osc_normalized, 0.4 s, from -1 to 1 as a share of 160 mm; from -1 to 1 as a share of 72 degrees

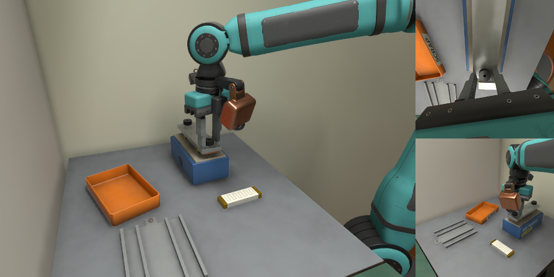R 511 -5 118, 0 0 -100, -67 -74 0, 36. Camera 436 609 402, 12 -90 -42, -99 -13 0

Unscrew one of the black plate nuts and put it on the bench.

[0.001, 0.000, 0.000, -0.002, 0.002, -0.663, 0.35]
